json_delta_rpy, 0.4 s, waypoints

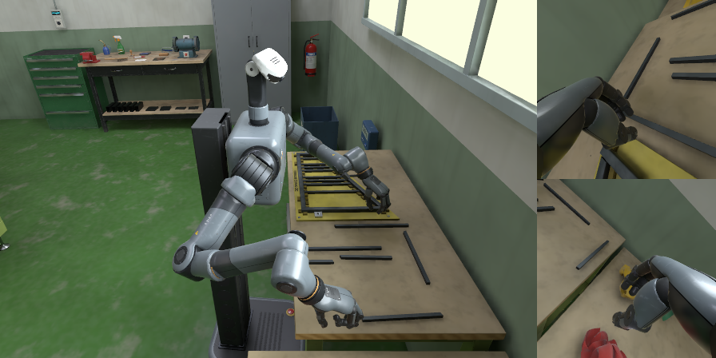R 300 -518 177, 5 1 -100, 98 18 5, 41, tips 17 18 124, 26 76 125, 6 76 125, -13 41 66. L 488 104 77, 4 -4 -100, -85 52 -5, 18, tips 16 -29 123, 25 -64 124, 6 -64 125, -13 -40 66. Base. Camera 231 -1091 909, -12 85 -51, 99 12 -4

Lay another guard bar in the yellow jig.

{"right": {"position": {"x": -0.4, "y": -0.2, "z": -0.1}, "rotation": {"roll": 0.1, "pitch": 0.0, "yaw": 0.0}, "thumb": {"thumb_x": -0.1, "thumb_y": -0.5, "thumb_z": -0.7}, "index": {"index_x": -0.4, "index_y": 0.6, "index_z": 0.0}, "ring": {"ring_x": -0.2, "ring_y": 0.0, "ring_z": 0.1}}, "left": {"position": {"x": 80.4, "y": -121.7, "z": -0.7}, "rotation": {"roll": 0.3, "pitch": -0.8, "yaw": 23.3}, "thumb": {"thumb_x": 0.0, "thumb_y": -0.1, "thumb_z": 0.0}, "index": {"index_x": -0.5, "index_y": -0.1, "index_z": 0.0}, "middle": {"middle_x": 0.0, "middle_y": -0.3, "middle_z": 0.5}, "ring": {"ring_x": -0.2, "ring_y": -0.5, "ring_z": -0.2}}, "base": {"forward": 0.0, "left": 0.1, "turn_left": 0.0}}
